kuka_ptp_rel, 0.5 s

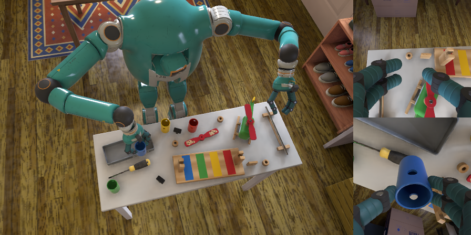R joints 77 71 -56 116 88 -82 -63, 458 -201 180, 14 15 -98, -57 82 4, 36, tips 0 -26 145, 12 27 146, -12 27 146. L joints 18 77 21 124 -106 81 -61, 465 392 289, 65 -10 -75, -11 -99 3, 26, tips 0 22 145, 12 -21 146, -12 -21 146. Torso joints 466. Base. Camera 853 -198 1238, -42 15 -90, 23 97 6

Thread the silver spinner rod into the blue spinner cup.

R: PTP_REL {A1 -4.34, A2 8.95, A3 7.45, A4 8.59, A5 11.05, A6 4.29, A7 -33.14}
R: GRIP(21.3)
L: PTP_REL {A1 7.71, A2 0.93, A3 -21.76, A4 -12.48, A5 -3.23, A6 5.37, A7 -2.88}
L: GRIP(27.6)
